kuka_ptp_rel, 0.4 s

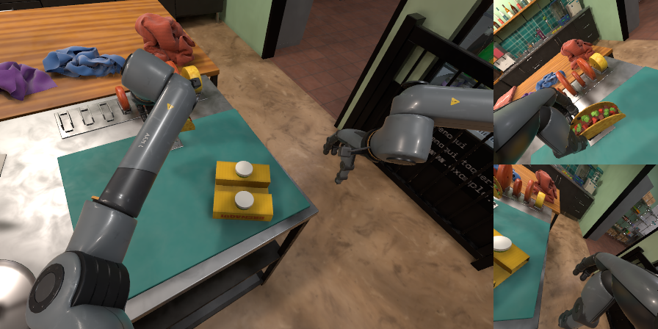R joints 122 87 -121 121 -107 59 -100, 510 -223 154, 0 1 -100, 95 -30 -1, 72, tips 17 2 123, 28 91 125, 6 91 124, -17 91 121. L joints 61 31 -38 70 37 -79 45, 759 162 144, -3 -5 -100, -99 -14 4, 30, tips 17 -22 123, 25 -68 125, 6 -69 124, -14 -63 121. Torso joints 562. Base. Camera 218 181 636, 55 -30 -78, -33 -94 13

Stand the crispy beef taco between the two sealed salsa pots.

R: PTP_REL {A1 -0.14, A2 -0.09, A3 -0.05, A4 -0.05, A5 -0.12, A6 -0.14, A7 0.10}
R: GRIP(72.7)
L: PTP_REL {A1 -7.49, A2 2.03, A3 -0.28, A4 19.79, A5 0.76, A6 -4.65, A7 1.04}
L: GRIP(14.9)
L: SET_thumb({thumb_x 1.0, thumb_y -1.0, thumb_z 0.0})
SET_torso({t1 1.0})
